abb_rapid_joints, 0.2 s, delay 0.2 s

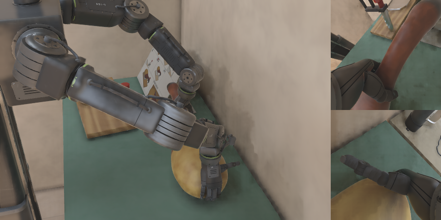R joints 65 28 -109 70 72 -60 146, 513 -163 68, 2 50 -86, -4 -86 -51, 64, tips 101 4 42, 17 80 105, 3 80 106, -10 81 102, -28 78 91. L joints 79 16 -124 66 102 -66 -147, 522 139 128, 38 -5 -92, 89 -25 38, 49, tips 17 -11 104, 19 -70 105, 4 -76 105, -10 -78 102, -22 -78 90. Torso joints 917. Base. Camera 144 -983 909, 22 82 -53, 96 -27 -1
T_ROB_R: MoveAbsJ [64.6,27.7,-108.7,69.6,71.6,-59.7,145.6], vmax, fine, tool0;
T_ROB_R: g_MoveTo 63.8;
T_ROB_R: Set_thumb [100.7,3.8,42.4];
T_ROB_R: Set_index [17.4,80.2,104.6];
T_ROB_R: Set_middle [3.2,80.3,105.9];
T_ROB_R: Set_ring [-10.2,80.7,102.5];
T_ROB_R: Set_little [-28.1,77.6,90.7];
T_ROB_L: MoveAbsJ [79.4,16.4,-123.8,66.1,102.5,-65.8,-147.0], vmax, fine, tool0;
T_ROB_L: g_MoveTo 49.3;
T_ROB_L: Set_thumb [16.7,-11.1,104.2];
T_ROB_L: Set_index [19.0,-70.4,105.2];
T_ROB_L: Set_middle [4.2,-75.6,105.3];
T_ROB_L: Set_ring [-9.7,-78.2,101.8];
T_ROB_L: Set_little [-22.3,-78.5,90.4];
Set_torso [917.3];
Set_base [0.0,0.0,0.0];

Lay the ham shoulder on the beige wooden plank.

T_ROB_R: MoveAbsJ [67.2,28.5,-108.5,70.5,72.3,-61.0,136.3], vmax, fine, tool0;
T_ROB_R: g_MoveTo 48.9;
T_ROB_R: Set_thumb [100.8,3.8,42.3];
T_ROB_R: Set_index [20.0,67.2,105.6];
T_ROB_R: Set_middle [3.5,67.5,104.9];
T_ROB_R: Set_ring [-9.6,68.0,102.2];
T_ROB_R: Set_little [-26.1,77.6,90.8];
T_ROB_L: MoveAbsJ [83.3,19.8,-124.3,79.5,101.9,-63.2,-129.0], vmax, fine, tool0;
T_ROB_L: g_MoveTo 34.1;
T_ROB_L: Set_thumb [15.4,-43.3,95.3];
T_ROB_L: Set_index [17.1,-51.1,102.8];
T_ROB_L: Set_middle [3.9,-62.3,103.3];
T_ROB_L: Set_ring [-10.0,-72.5,101.9];
T_ROB_L: Set_little [-22.8,-72.8,92.2];
Set_torso [920.5];
